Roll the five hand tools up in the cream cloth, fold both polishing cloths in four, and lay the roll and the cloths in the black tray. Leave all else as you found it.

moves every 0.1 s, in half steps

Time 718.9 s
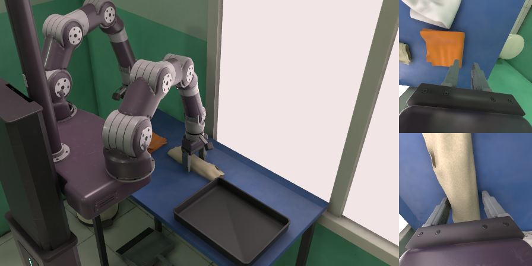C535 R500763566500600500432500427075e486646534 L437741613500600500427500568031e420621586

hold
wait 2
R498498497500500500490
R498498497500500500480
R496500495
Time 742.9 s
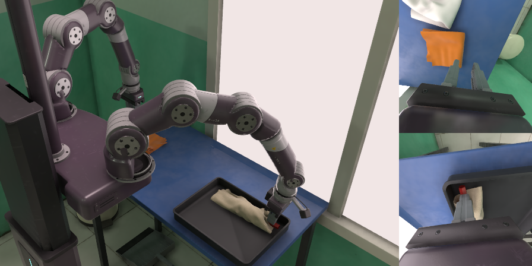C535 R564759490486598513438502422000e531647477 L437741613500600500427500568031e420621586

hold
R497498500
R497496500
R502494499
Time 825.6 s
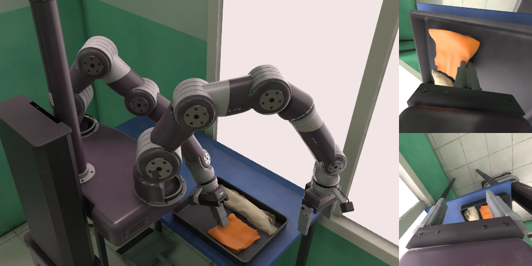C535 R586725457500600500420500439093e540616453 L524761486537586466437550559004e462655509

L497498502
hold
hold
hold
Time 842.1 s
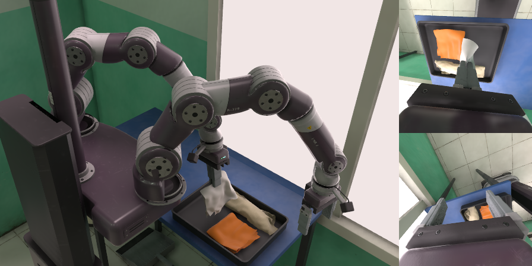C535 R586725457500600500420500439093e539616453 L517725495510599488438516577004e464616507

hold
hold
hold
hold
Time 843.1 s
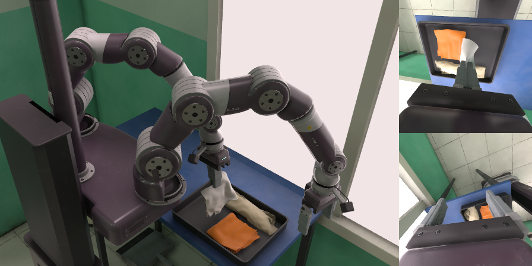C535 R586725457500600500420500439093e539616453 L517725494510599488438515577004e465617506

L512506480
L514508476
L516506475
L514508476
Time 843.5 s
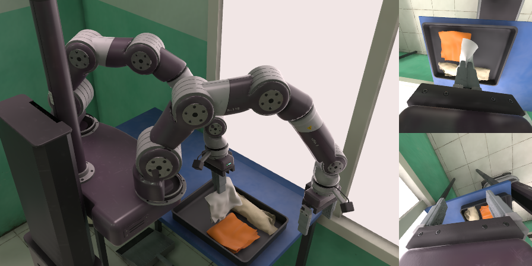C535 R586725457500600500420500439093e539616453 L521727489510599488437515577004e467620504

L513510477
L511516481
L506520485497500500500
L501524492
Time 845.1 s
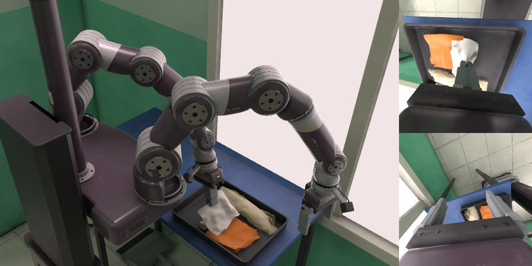C535 R586725457500600500420500439093e539616453 L514744493515597481439525575004e467630508

L483518514496500495500
L487512510
L489506506499500498500
L492502503
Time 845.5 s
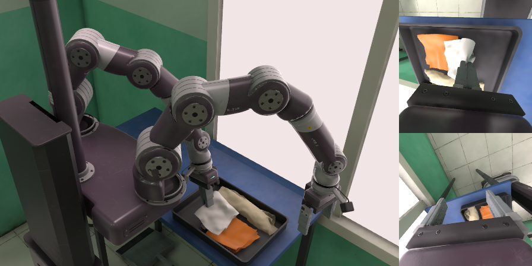C535 R586725457500600500420500439093e539616453 L512748495517596479439527575004e465633510

hold
hold
hold
L497500502497500500500
L492500506
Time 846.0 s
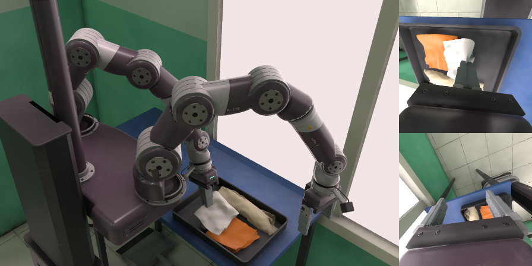C535 R586725457500600500420500439093e539616453 L512748496517596478439528575004e465634510

L487502510499500498500
L483506514498500497500
L481506515
L481506515498500497500
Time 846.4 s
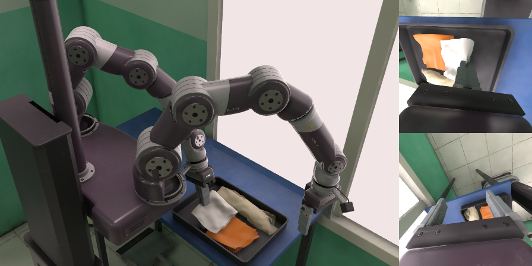C535 R586725457500600500420500439093e539616453 L509749498518595476440530574004e462635513

L481508515498500497500
L482508516498500497500
L482510516496500498500
L483512514495500497500e491512512
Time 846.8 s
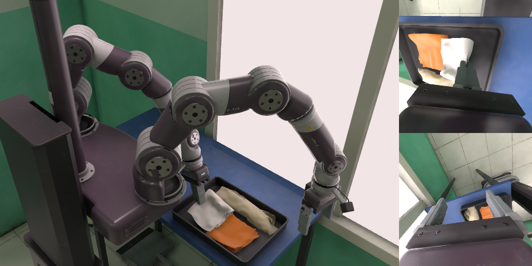C535 R586725457500600500420500439093e539616453 L505751502520594474441533573004e458637515

L484514512496498495500e493512511
Re500500500 L486516511496500495500e490518510
Re502498499 L489518511493500495500e490522513
Re503498500 L489518509493500495500e491522512
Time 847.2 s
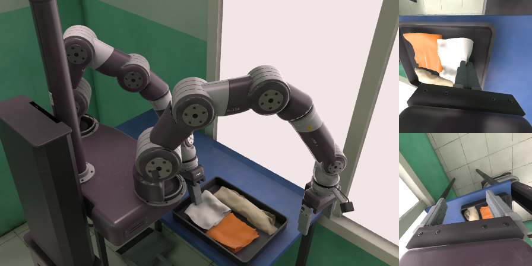C535 R586725457500600500420500439093e539616453 L503755504523593470442538572004e456641518

Re503498500 L491520507496500495500e496520508
Re503498500 L492520506498500497500e502518506
L492516503e507514505
L496508501
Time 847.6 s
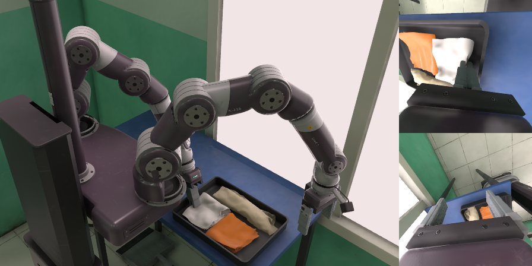C535 R586725457500600500420500439093e540616453 L502760506525591468442540571004e456645520

L497502500
L497500500499500498500
hold
hold
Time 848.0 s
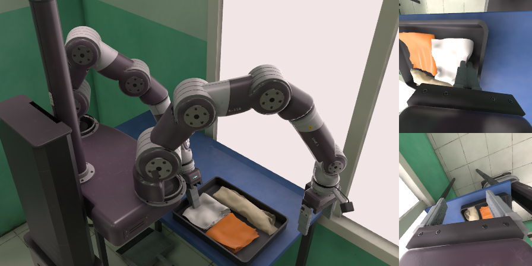C535 R586725457500600500420500439093e540616453 L501760506526591468443541571004e456645520

hold
L500498497500500500510
L501494494500500500516
Re501500502 L498486497e509484498
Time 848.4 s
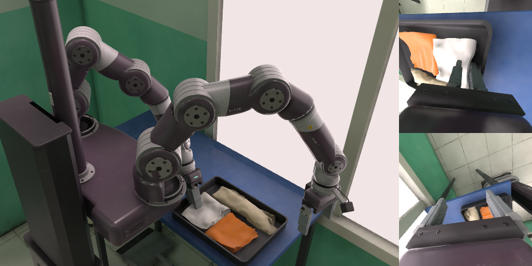C535 R586725457500600500420500439093e540616453 L502760505525591468442541571020e456645520

Re502502499 L495478504e507476502
Re500504500 L492472509e504470505
L487470510
L489470511
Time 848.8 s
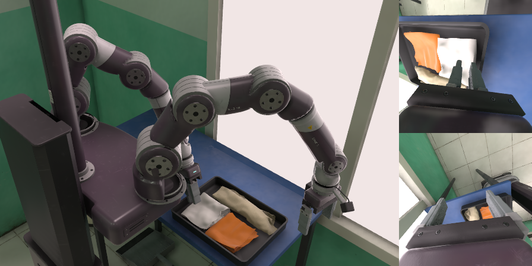C535 R586725457500600500420500439093e540616453 L501755506526591468442541571020e456639521

L489472511500500500503
L489470511
L487472513501500502506
L486476518504498505500
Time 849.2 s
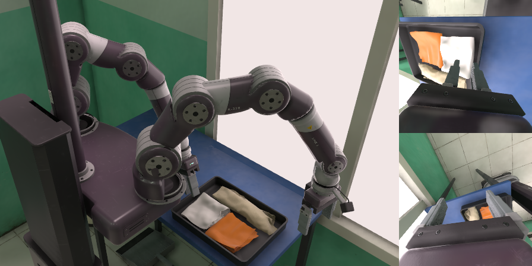C535 R586725457500600500420500439093e540616453 L498748509526591468442541571029e454633522

L484478522507498505506
L483478524507498505500
L483478524508498507506
L483480524508498507500
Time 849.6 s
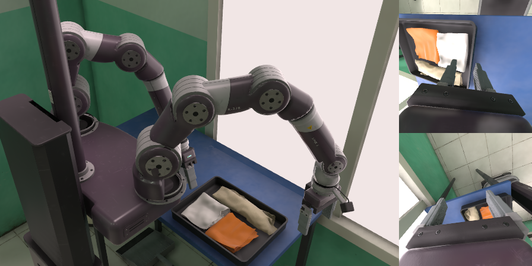C535 R586725457500600500420500439093e540616453 L495743514523594473440535572041e453626523

L484480522508498507506
L484480522508498507500
L483480524507498505506
L483478524505498506500
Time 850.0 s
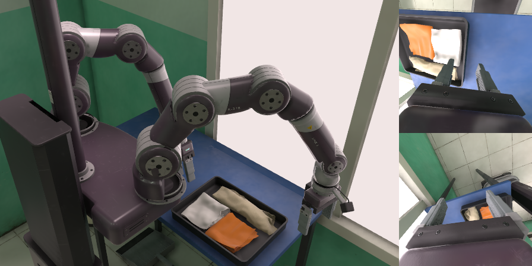C535 R586725457500600500420500439093e540616453 L492739519519596478437529572053e454620525

L483478524506498508505
L484480522508498507500
L486482521507498505500
L487486515505500503500
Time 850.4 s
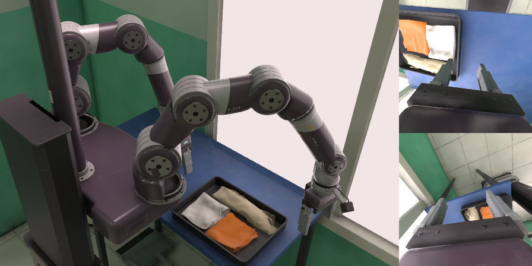C535 R586725457500600500420500439093e540616453 L489734524515597483435523572058e454614527

L490492510504500502500
hold
L497498500501500502503
hold
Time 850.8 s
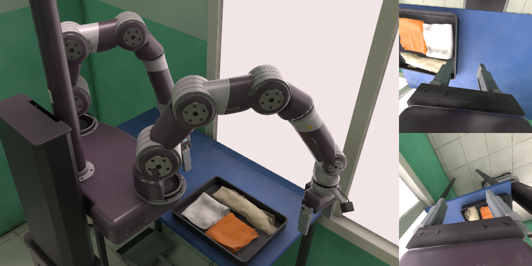C535 R586725457500600500420500439093e540616453 L489733526514598485435521573058e455613527

Le516496508
hold
hold
hold
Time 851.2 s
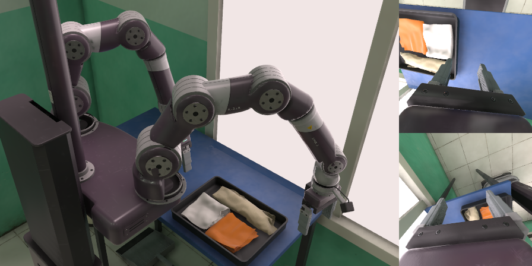C535 R586725457500600500420500439093e540616453 L489733526514598485435520573061e456612527

L490496510500498500500
L479494522501498502506
L464488538502498503500
L453484554504498505506
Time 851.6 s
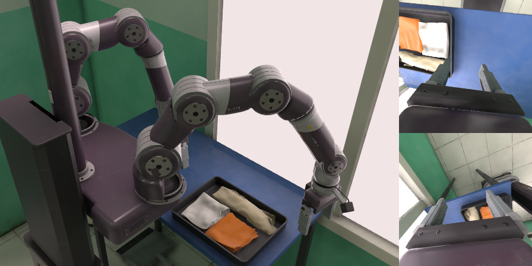C535 R586725457500600500420500439093e540616453 L485732530513598486434519572067e453611530

L448482563507496505500
L445482566508496507505
L442482566508496507500
L441482567506496508506
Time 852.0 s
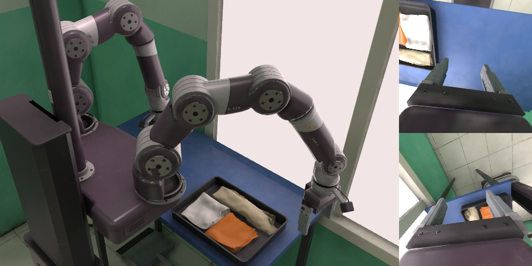C535 R586725457500600500420500439093e540616453 L474728544510599490431514571077e448606537

L441480567506496508500
L442482566509496508505
L442482566509496508500
L443482567508496507505
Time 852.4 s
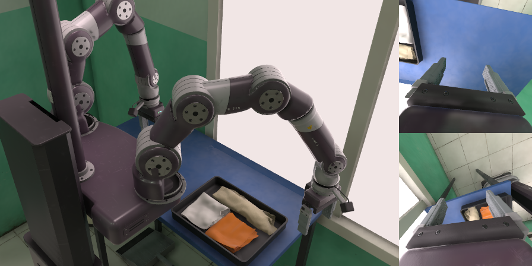C535 R586725457500600500420500439093e540616453 L463724557506600494429508570088e441601545

L444482564506498508500
L446484560506498508500
L459488548507498505500
L475490530505498503500
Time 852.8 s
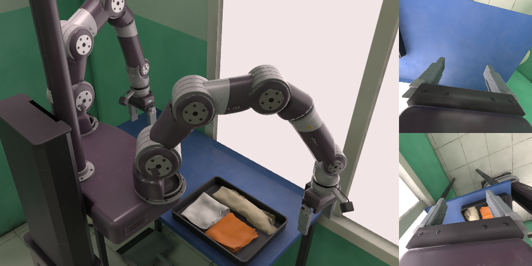C535 R586725457500600500420500439093e540616453 L452721570502600498427503569093e435599550

L487494513
hold
L497500500501500502500
hold
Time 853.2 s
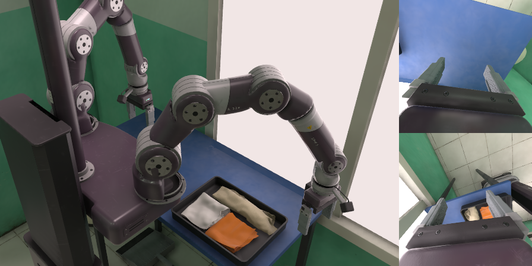C535 R586725457500600500420500439093e540616453 L450720573500600500427501568093e434599550

hold
hold
hold
hold
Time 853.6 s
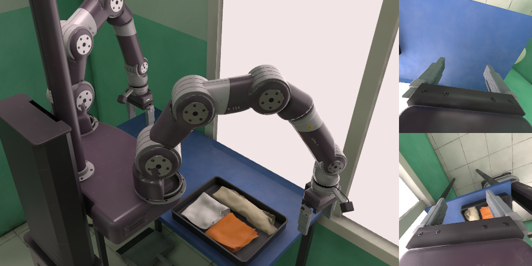C535 R586725457500600500420500439093e540616453 L450720573500600500427500568093e434599550

hold
hold
hold
hold
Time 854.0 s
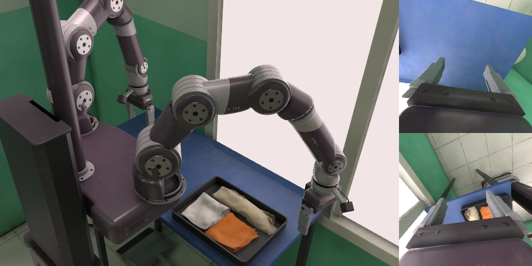C535 R586725457500600500420500439093e540616453 L450720573500600500427500568093e434599550

done
